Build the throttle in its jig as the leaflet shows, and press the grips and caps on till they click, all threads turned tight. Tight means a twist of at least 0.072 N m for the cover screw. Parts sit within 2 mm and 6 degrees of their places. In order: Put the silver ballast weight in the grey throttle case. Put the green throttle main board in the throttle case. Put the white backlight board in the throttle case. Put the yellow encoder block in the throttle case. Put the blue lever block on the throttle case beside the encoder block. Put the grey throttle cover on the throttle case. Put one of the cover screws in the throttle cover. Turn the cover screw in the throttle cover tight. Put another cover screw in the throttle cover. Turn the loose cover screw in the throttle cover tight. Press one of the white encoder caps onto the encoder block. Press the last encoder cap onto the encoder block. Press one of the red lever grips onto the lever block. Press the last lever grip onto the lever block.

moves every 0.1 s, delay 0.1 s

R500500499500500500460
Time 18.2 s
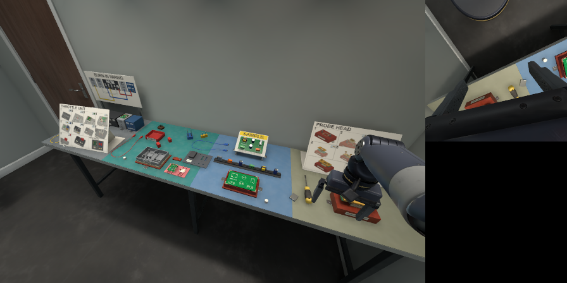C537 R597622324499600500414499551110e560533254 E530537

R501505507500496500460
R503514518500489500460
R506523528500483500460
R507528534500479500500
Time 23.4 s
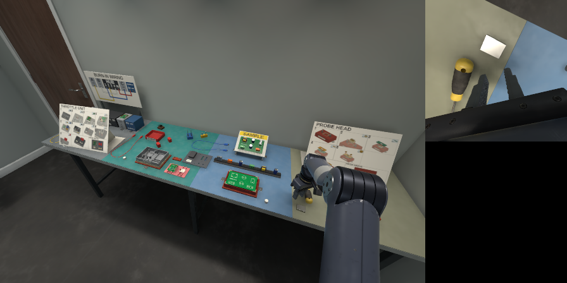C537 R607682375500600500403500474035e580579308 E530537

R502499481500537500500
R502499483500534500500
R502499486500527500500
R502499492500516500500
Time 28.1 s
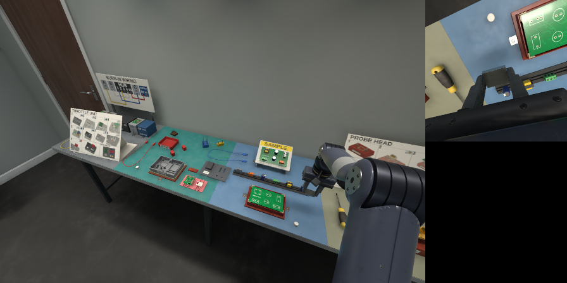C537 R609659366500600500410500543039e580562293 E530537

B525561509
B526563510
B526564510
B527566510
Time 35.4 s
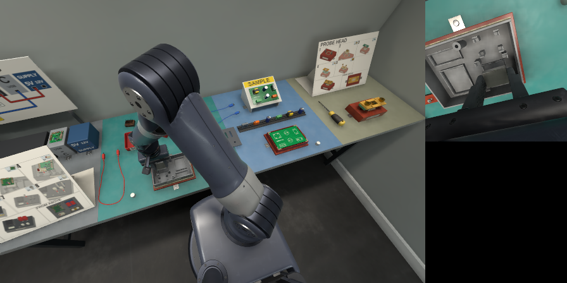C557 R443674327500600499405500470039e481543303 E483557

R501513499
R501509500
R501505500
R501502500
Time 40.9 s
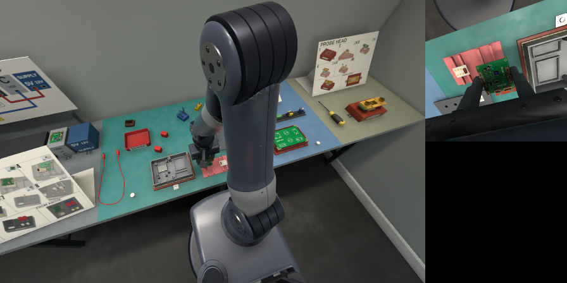C557 R490664330500600500405500470051e511529301 E483557

R450495497
R448498497
R449500497
R449502497
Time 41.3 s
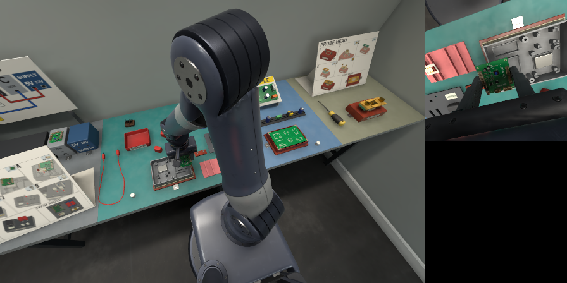C557 R469661329500600500405500470051e503531297 E483557

R449506497
R452511497
R464518498
R478522499
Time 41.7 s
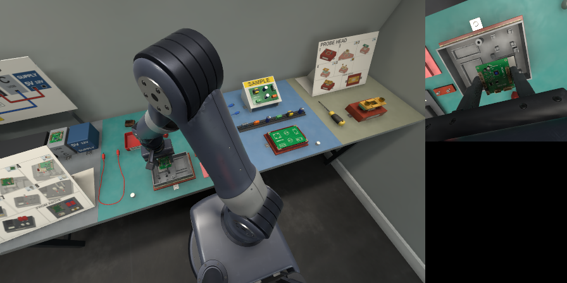C557 R447665328500600499405500470051e490536299 E483557

R490515500
R498505500
hold
hold
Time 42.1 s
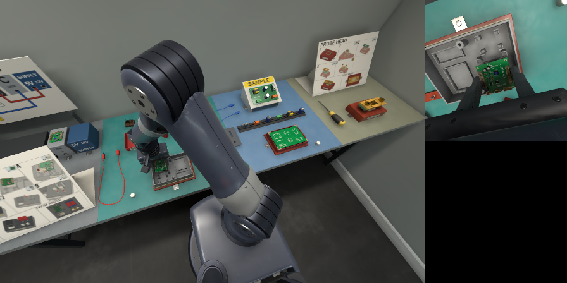C557 R443670327500600499405499470051e483541302 E483557

R501510500
R502519500
R501518500
R501512500
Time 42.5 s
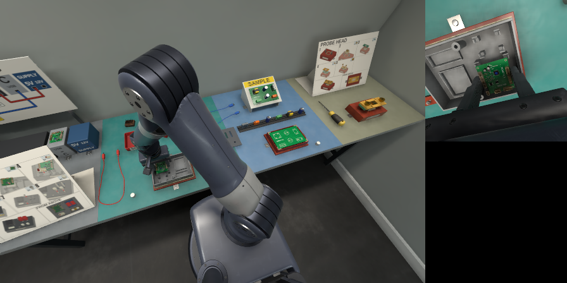C557 R443676327500600499405500470051e481544303 E483557

R501506500
hold
hold
R501500499501500500510
R501500499501500500507
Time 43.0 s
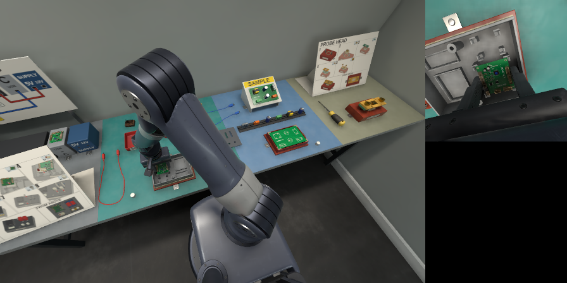C557 R443678327500600499405499470051e479545305 E483557

R501500500500500500500
hold
R502490500
R502475500
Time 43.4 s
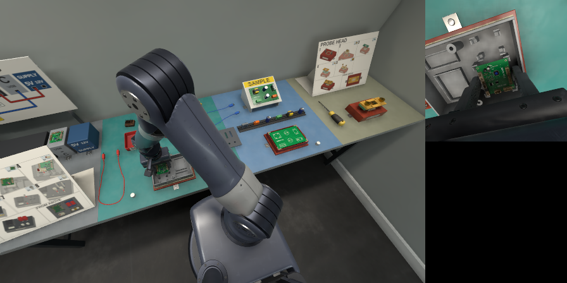C557 R443678327500600500405500470058e479546305 E483557

R511465501500500500494
R526464502
R539473503500500500494
R548485504
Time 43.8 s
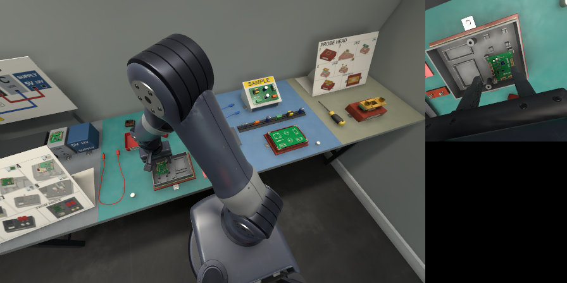C557 R448665328500600500405500470052e489537300 E483557

R553494505500500500494
R554498506
R555500506500500499494
R554501505
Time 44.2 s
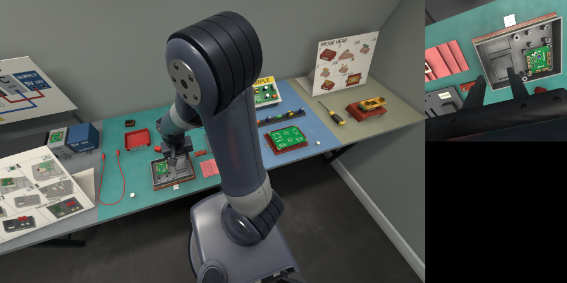C557 R470661330499600500405499470040e503531298 E483557

R554501505500500500494
R555502506
R553507506501500499494
R551515505
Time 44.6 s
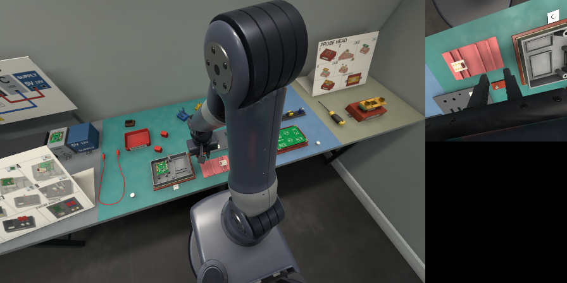C557 R493662333499600499405498470028e514528298 E483557

R539523504500499499496
R524530503
R511526501
R504512500
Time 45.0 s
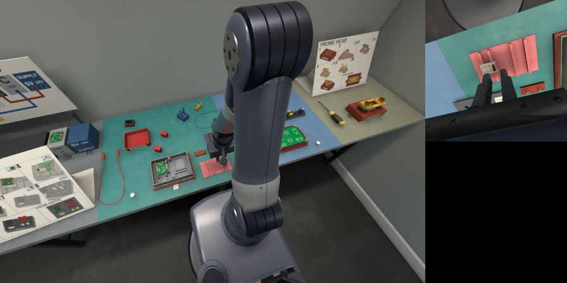C557 R510671334499600500405499469018e518532309 E483557

R501502500
hold
hold
hold
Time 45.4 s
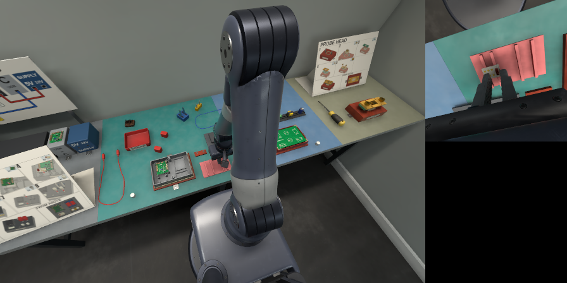C557 R511674335500600500405500469018e517534313 E483557

R500509500
R499517500500500500494
R499512500
R500503500
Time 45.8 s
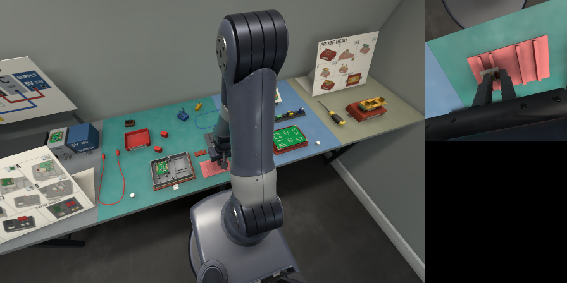C557 R511679334500600500405500469012e516536317 E483557

R501500499500500500496
hold
R501500500500500500497
hold
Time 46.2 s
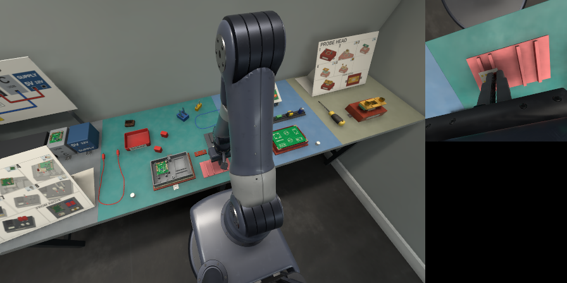C557 R511679335500600500405500469005e516537319 E483557

hold
R500500499500500500504
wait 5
R500483500
R498467499
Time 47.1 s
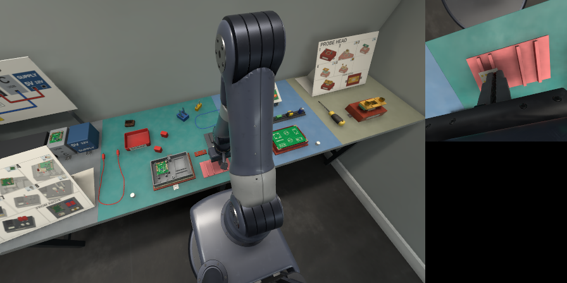C557 R511679335500600500405500469005e515537319 E483557

R487461495
R474463491
R462475488
R454489486
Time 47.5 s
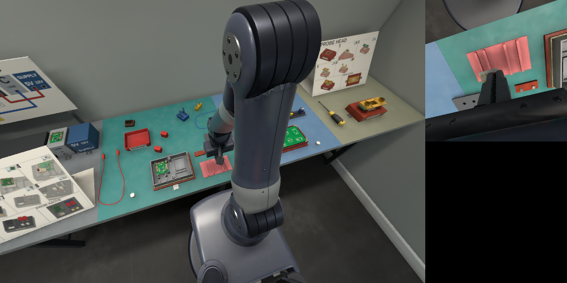C557 R505663333500600500405500469005e518528299 E483557

R449496485
R448499484
R448500483
R448501484
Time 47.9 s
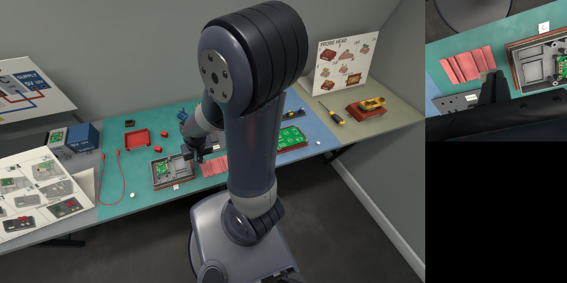C557 R484660326501600500405501469005e510528294 E483557

R449501484
R449501485500501501500
R448505484
R451510485
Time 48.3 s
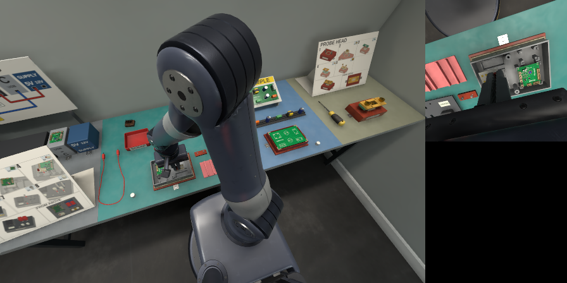C557 R461660319501600500405501469005e499531293 E483557

R463518489
R476523492
R489516496
hold
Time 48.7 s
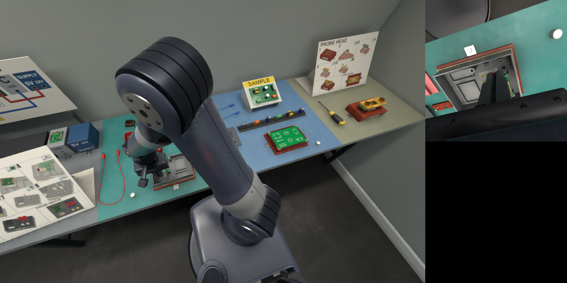C557 R445667314501600500405501470005e485537294 E483557

hold
R501500500
R501502500
R501508501
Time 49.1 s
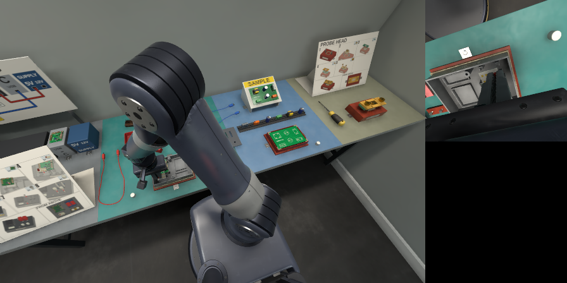C557 R444669313500600500405500470005e484538294 E483557

R501514501
R501514500
R501510500
hold
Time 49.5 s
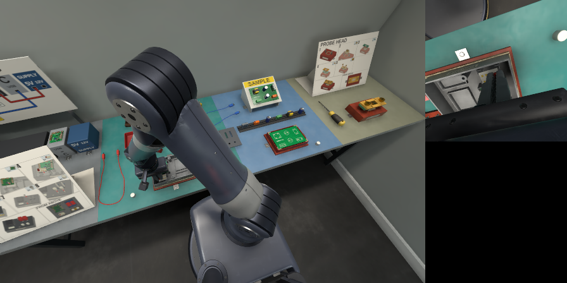C557 R443674314500600500405500470005e480541296 E483557

R501502500
hold
hold
R501502500500500500510
R501502500500500500507
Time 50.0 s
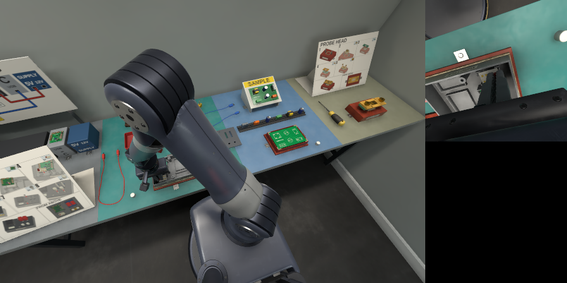C557 R443675314500600500405500470005e480541296 E483557

hold
hold
R500493501
R501479503499501500500
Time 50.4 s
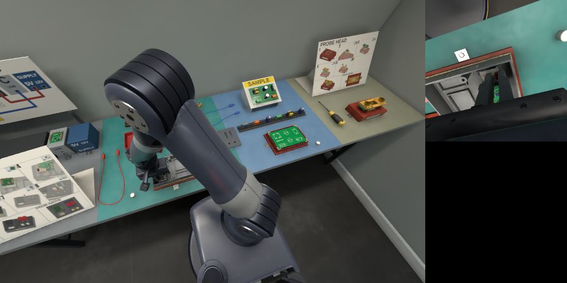C557 R444675314500600500405500470011e480541296 E483557

R505469513499503500520
R511470528500506500500
R515478540500508500500
R516489546500509500500
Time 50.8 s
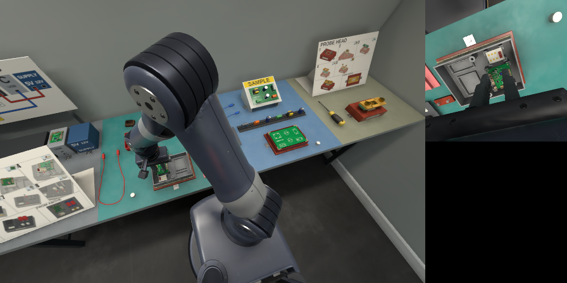C557 R446663322500600500403500476027e488536296 E483557

R517496549500510500500
R517499550500510500500
R517500550501510500500
R517500549501510499500
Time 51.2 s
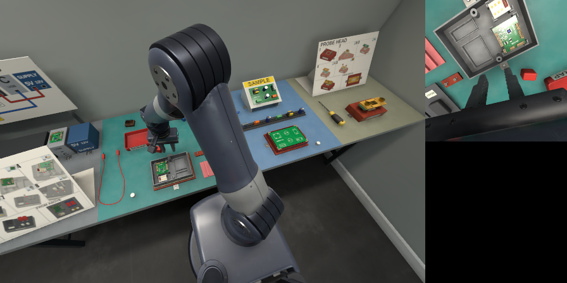C557 R453661344499600499400499491032e493537305 E483557

R517500549501510500500
R517500548501510500500
R518500549500510500500
R517499549500510500500
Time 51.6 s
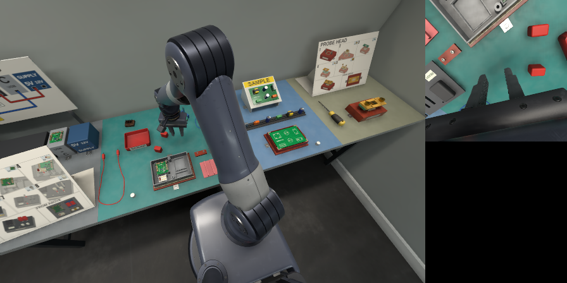C557 R460661366499600499400499506032e496542316 E483557

R517499549501510500500
R517500549501510500500
R517500548501510500500
R517499548501510499500
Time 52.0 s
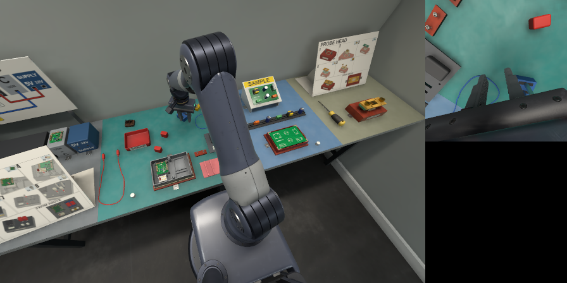C557 R467662388499600499402499522032e499549328 E483557

R517499548500510500500
R517500549500510500500
R517501549501510500500
R516503547501510500500
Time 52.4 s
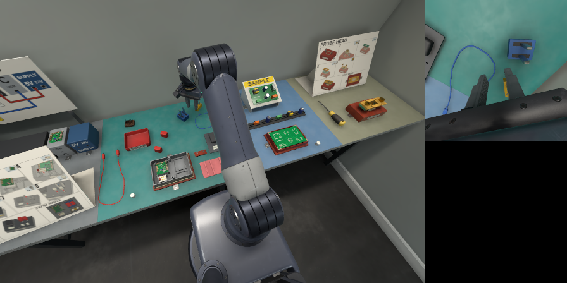C557 R474662410500600499407500536032e502560339 E483557

R515508542501509500500
R512515533501506500500
R507514520501504500500
R503507508
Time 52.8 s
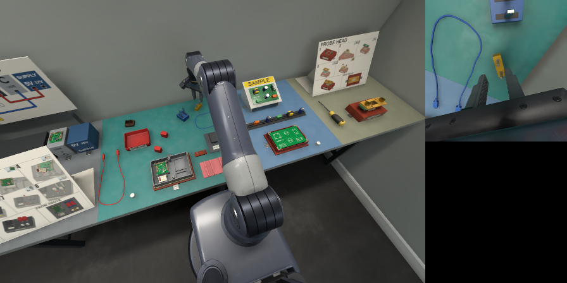C557 R480667426500600499412500547032e504576350 E483557

hold
hold
hold
hold
R500498499
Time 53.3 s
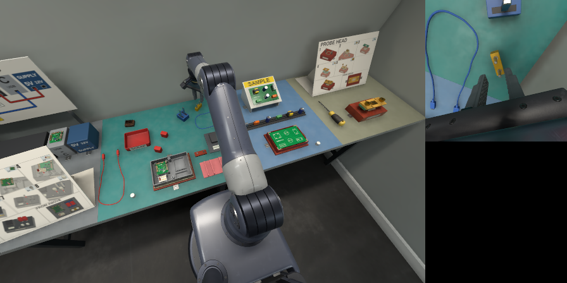C557 R480668427500600500412500548032e504578351 E483557

hold
R500499499
hold
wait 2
R498510499500501500500
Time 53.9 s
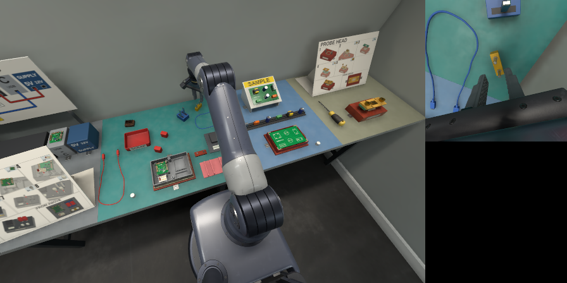C557 R480667427500600500412500548032e504578351 E483557

R496520498500502500500
R497525499
R500523499
R501518499
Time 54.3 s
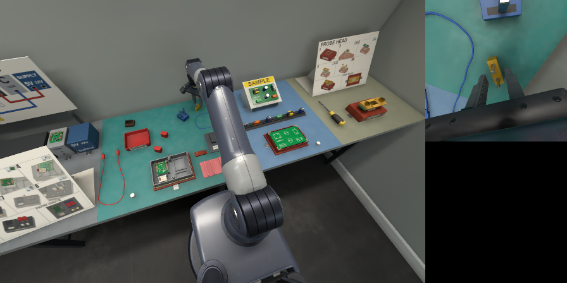C557 R479676427500600500413500549032e503582353 E483557

R501513499
R501506500
hold
hold
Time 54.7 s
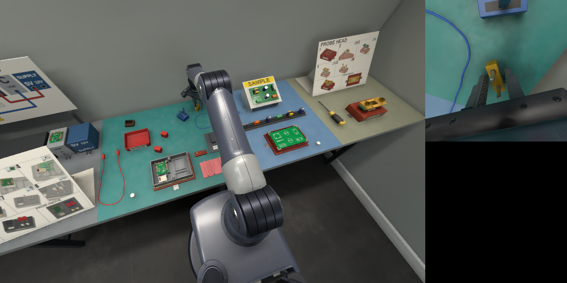C557 R479681427500600500413500549032e503586354 E483557

R500499499500500500468
hold
hold
hold
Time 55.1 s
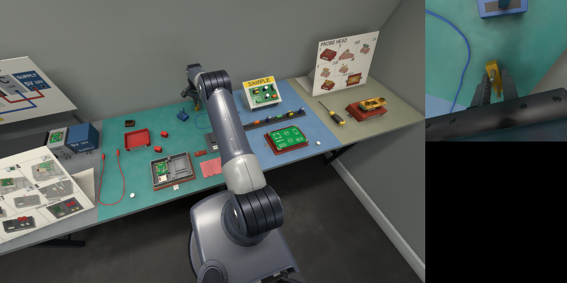C557 R479681427500600500413500549018e503586354 E483557

hold
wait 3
R501482499
R501464497
R500454490500502500500
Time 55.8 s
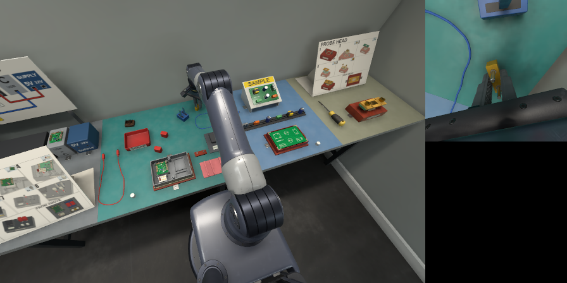C557 R479678427500600500413500549017e503584353 E483557

R498456479500504500500
R496467465500507500500
R495481452500510500500
R494493446499511500500
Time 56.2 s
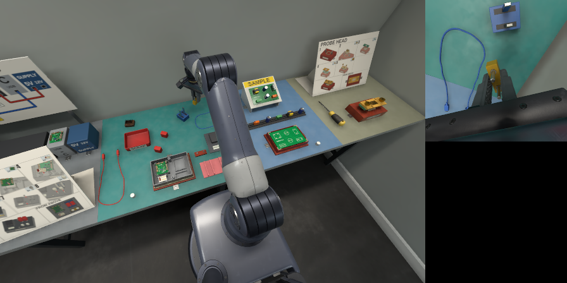C557 R478661418500600501416500555017e503566345 E483557

R493497444499511500500
R493499444500511500500
R494499443500511500500
R494499445499511501500
